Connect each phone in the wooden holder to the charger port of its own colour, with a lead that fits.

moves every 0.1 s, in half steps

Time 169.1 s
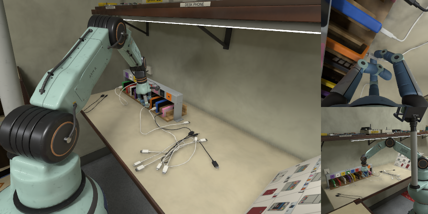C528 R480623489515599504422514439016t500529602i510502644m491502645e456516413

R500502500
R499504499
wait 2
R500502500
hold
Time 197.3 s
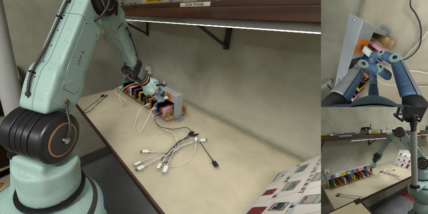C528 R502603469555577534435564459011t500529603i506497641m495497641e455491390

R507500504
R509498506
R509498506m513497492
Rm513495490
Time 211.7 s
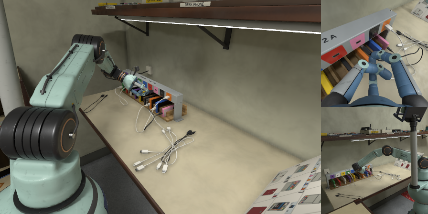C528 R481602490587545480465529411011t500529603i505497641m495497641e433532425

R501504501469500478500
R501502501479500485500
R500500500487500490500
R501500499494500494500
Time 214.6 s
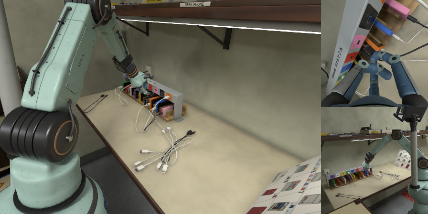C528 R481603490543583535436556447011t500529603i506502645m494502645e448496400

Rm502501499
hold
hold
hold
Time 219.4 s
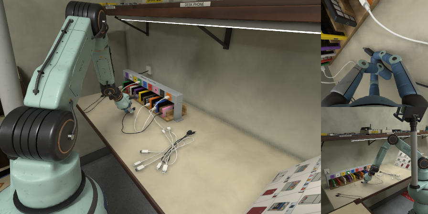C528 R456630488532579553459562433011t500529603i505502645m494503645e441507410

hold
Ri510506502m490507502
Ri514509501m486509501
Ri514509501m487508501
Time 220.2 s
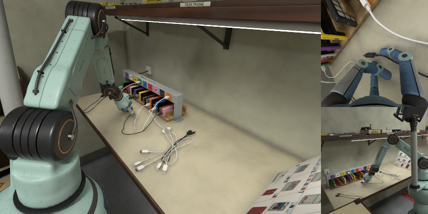C528 R456630488532579553459562433036t500529603i522511645m478512645e441506410

Ri511510504m489511503
Ri508510505m493509504
Ri504509505m499507505
hold
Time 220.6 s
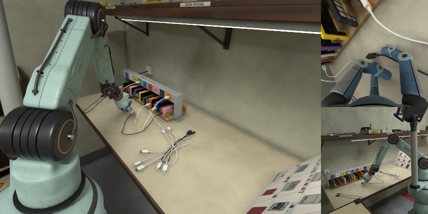C528 R456629488532578553459562433041t500529603i525513648m475514648e441506410

hold
Ri495499498m505498498
Ri492499495m508497496
Ri491500494m510497494
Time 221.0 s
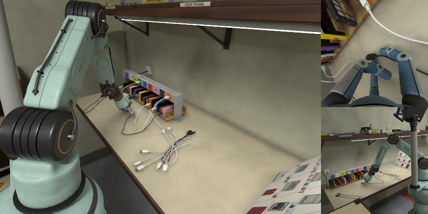C528 R456630488532579552459562433032t500529603i519511645m481510646e441506410

Ri493502494m508499494
R500502500i498504498m503502498
Ri503502503m496502503
Ri506500505m494502505
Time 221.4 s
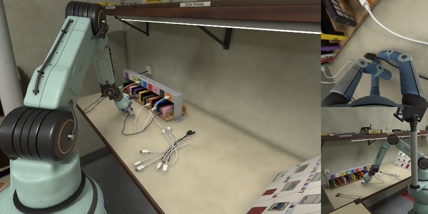C528 R456630488532579553459562433030t500529603i516512643m484511644e441507410

Ri509499506m494501503
Ri511499506m491502504
Ri512501506m489504505
Ri513505505m488506505
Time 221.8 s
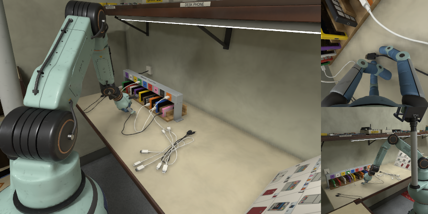C528 R456630488532579553459562433035t500529603i523508648m478510647e441506410

Ri509510503m489509504
Ri504515500m492511503
Ri499518497m494513501
hold
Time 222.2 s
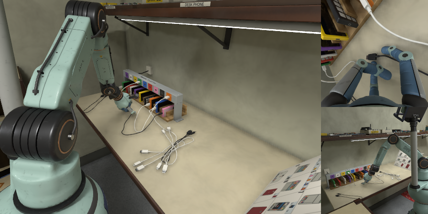C528 R456629488533578553459562433041t500529603i525514646m475512648e441506410

hold
hold
hold
hold
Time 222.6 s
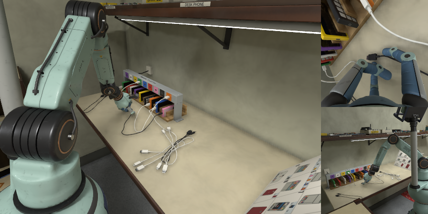C528 R456629488533578553459562433042t500529603i524516645m474513647e441506410

hold
hold
hold
hold
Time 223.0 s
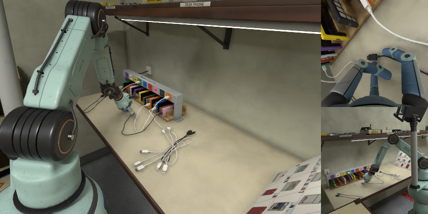C528 R456629488533578553459562433042t500529603i524516645m474513647e441506410

hold
hold
hold
hold
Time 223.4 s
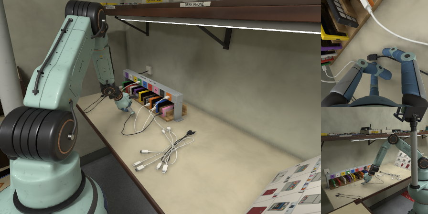C528 R456629488533578553459562433042t500529603i524516645m474513647e441506410

hold
hold
hold
hold
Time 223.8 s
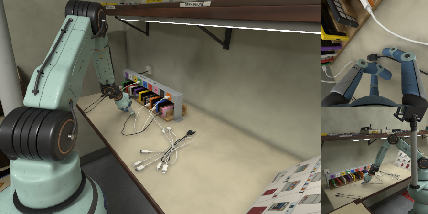C528 R456629488533578553459562433042t500529603i524516645m474513647e441506410

hold
hold
hold
hold
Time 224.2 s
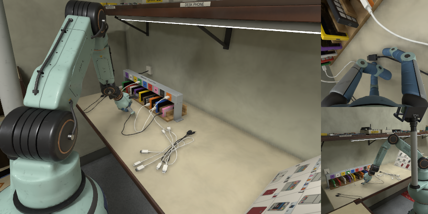C528 R456629488533578553459562433042t500529603i524516645m474513647e441506410

hold
hold
hold
hold
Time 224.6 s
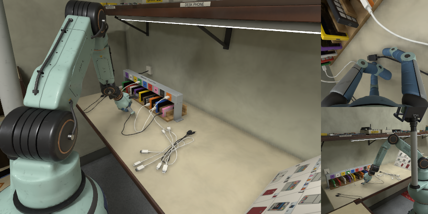C528 R456629488533578553459562433042t500529603i524516645m474513647e441506410

hold
hold
hold
hold
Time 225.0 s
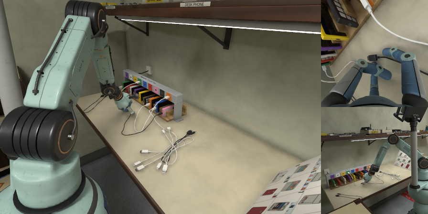C528 R456629488533578553459562433042t500529603i524516645m474514647e441506410

hold
hold
hold
hold
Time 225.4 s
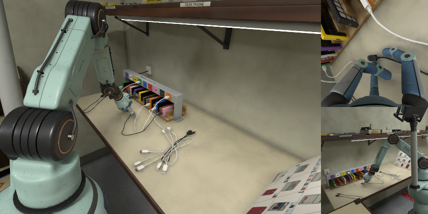C528 R456629488533578553459562433042t500529603i524516645m474514647e441506410

hold
R497486500496490501500
R499464499493480501500
R504458501490470502500i497490502m507494499
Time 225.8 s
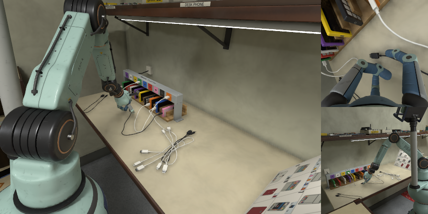C528 R456624488527581553465559427050t500529603i525524646m471522649e443503407

R504466501489462503500i497487501m508490498
R504476504490460504500i497490500m506492498
R503488503494474503500
hold
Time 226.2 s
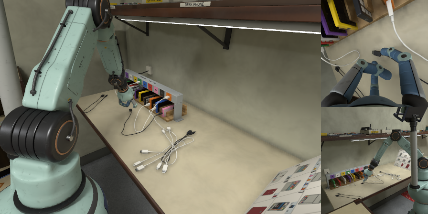C528 R456621489514584552482554418037t500529603i522512647m478512647e447499403

hold
R500494500499492501500
R501490499499482501500
R504492499500470503500
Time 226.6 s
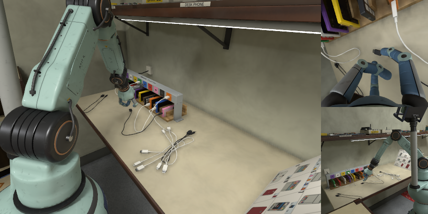C528 R456619489510585553487553417036t500529603i522512647m479512647e448498402

R506500500501462504500
R504506501503462503500
R504510501507464501500
R504510501510466501500
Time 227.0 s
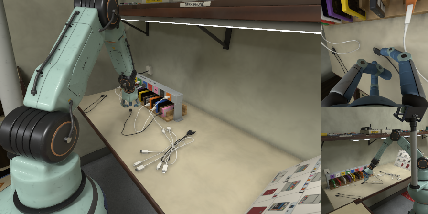C528 R457621489491583555511556418036t500529603i522512647m479512647e454499401

R504514501511470503500
R503516500510476501500
R503516500508484500500
R500512500506490500500
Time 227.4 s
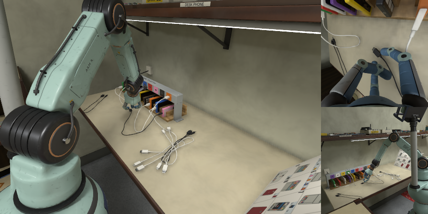C528 R457624489482579558523561424036t500529603i522512647m479512647e458503403

R501508501
hold
hold
hold
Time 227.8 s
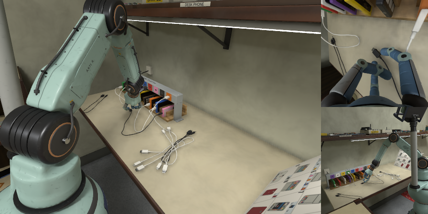C528 R457624489481579558524561425036t500529603i522512647m479512647e459504403

R489512509
R480524517
R485528513
R494522506503500500500
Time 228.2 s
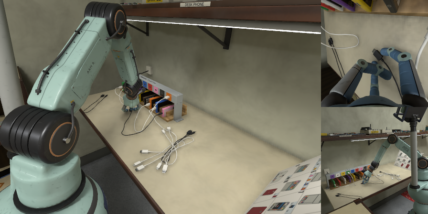C528 R454629491481579558524561425036t500529603i522512647m479512647e458507406

R500518500
R501512499
R500512500
Ri500504501m501504501
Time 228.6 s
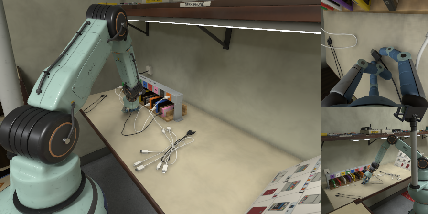C528 R454631491481578559524562426034t500529603i521509646m479509646e458509408

R499510501i500508502m501508502
Ri500511503m500511503
Ri500514503m500514503
Ri501516503m499516503
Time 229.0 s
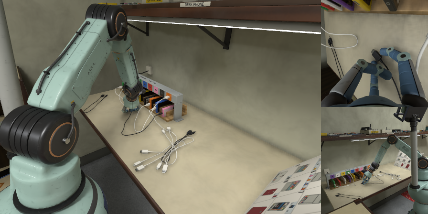C528 R454630491481578560524563426035t500529603i521511647m479511647e458508407

hold
R500516500497500500500
R501520499
hold
hold
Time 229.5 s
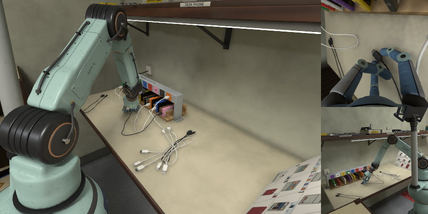C528 R454630491481578560524563426035t500529603i521512647m479512647e458508407

Ri491495500m509495500
Ri487492500m513493500
hold
Ri496501502m505501502
